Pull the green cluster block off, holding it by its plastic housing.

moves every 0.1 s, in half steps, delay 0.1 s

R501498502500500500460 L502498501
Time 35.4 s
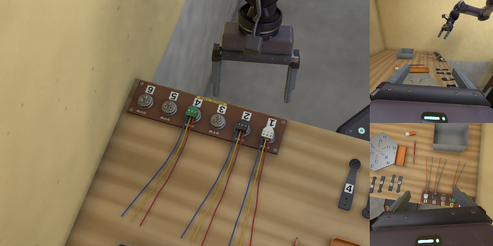C564 R514733374493590457401498512110e540669474 L615746294412507548548497588110e724692312

R493506510500502500460
R479518523498504501460
R465530533496506501460
R457542546494508500460e532508518
R454552549494510500471e532512518
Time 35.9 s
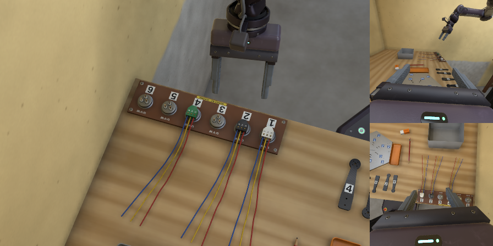C564 R508739379492589456401498515070e543669476 L615746294412507548548497588110e724692312

R456556550494510500500e526510512
R457558546494510500500e519510508
R458562542493510502500e512512503
R462566537495510503500e502514499
R464568531496510501500e494522492
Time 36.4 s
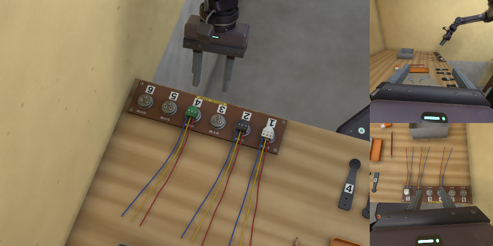C564 R495756392487586451403499525045e550672480 L615746294412507548548497588110e723692311

R468564522496508501500e491526489
R476554512496508501500
R485538502496506501500
R492524498
R498514499499502502500
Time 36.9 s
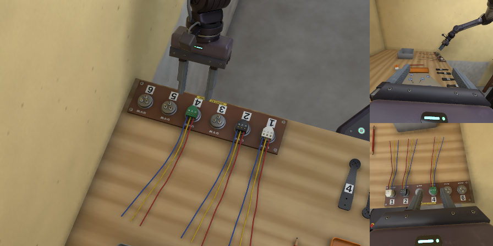C564 R488771395484584449405500531045e548678477 L615746294412507548548497588110e723692311

R498508499
hold
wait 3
R504498501
R506496502
hold
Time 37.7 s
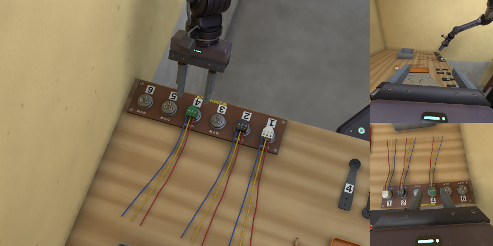C564 R487773395483584449405500532045e547678476 L615746294412507548548497588110e724692311

hold
R500500500
R499512496
R497524491
R495532490e484518485
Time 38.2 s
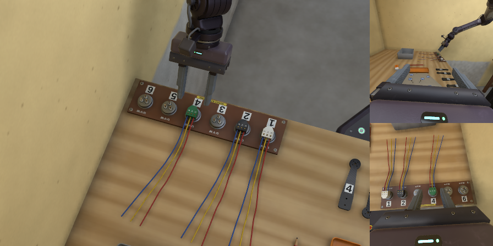C564 R487775394483584449405500532045e546679476 L615746294412507548548497588110e723692311

R497536491e486522483
R498534493500502500500e486520483
R499526496e491518487
R500518500e506526493 L503500503
R501512502e520538496
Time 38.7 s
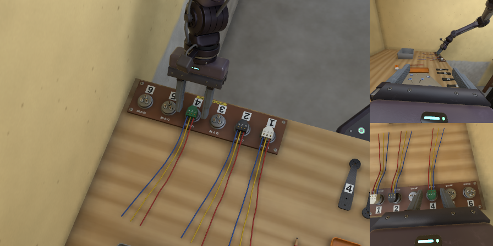C564 R485784391482584449405500532045e543684472 L615746294412507548548497588110e724692312

R504504501e516528496
hold
hold
R502500501500500500460
R502498501500500500460
R502498501500500500460
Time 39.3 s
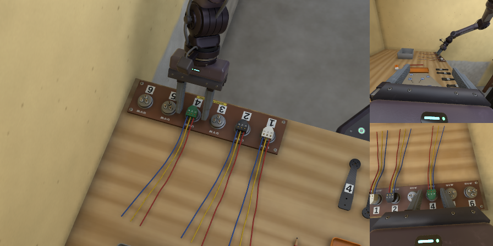C564 R486785392483584449405500532045e546689471 L615746294412507548548497588110e724692312

R504498501
R504498501500500500466
hold
hold
hold
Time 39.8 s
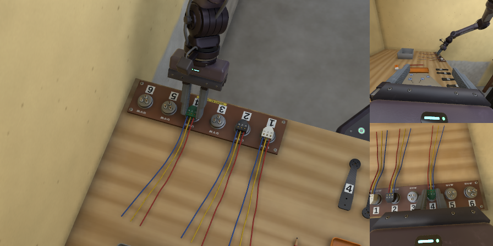C564 R485785392482584449405500532022e546689471 L615746294412507548548497588110e724692312

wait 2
R504492501497500495500
R504484501495500488500
R504478501499500496500 L504498501
R504478499505498518500
R504478499501498517500
R502478501492500491500
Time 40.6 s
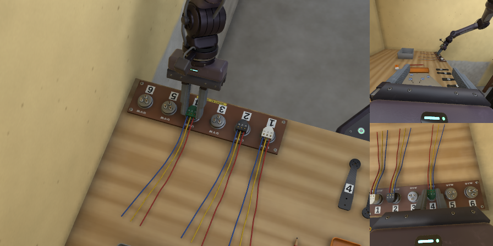C564 R486785392482585451405499532022e546688472 L614746294412507548548497588110e724692312

R502478501493500488500
R504478499503500511500
R504480499
R504480501495498490500
hold
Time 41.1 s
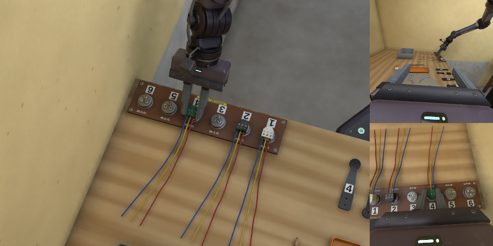C564 R485785392480585451406496533022e546687473 L615746294412507548548497588110e724691312

R504480501501500511500
hold
R504482501494500492500
hold
R504482501503500509500
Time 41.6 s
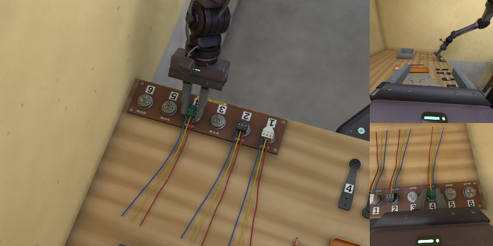C564 R485784392483584449405501533022e545687472 L615746294412507548548497588110e724691312

R504480501504500514500
R504482501495500490500
R504480501493498488500
R504482501503498511500
hold
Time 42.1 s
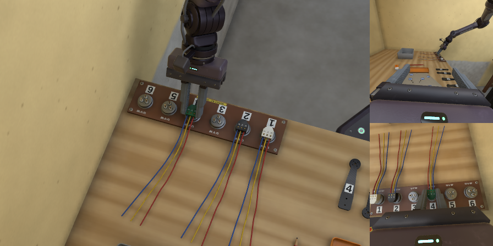C564 R485784392485585449405503532022e544686472 L615746294412507548547497588110e724691312

R504482501495500490500
R502480501492500483500
R504482501498500499500
R504482501501500511500
hold
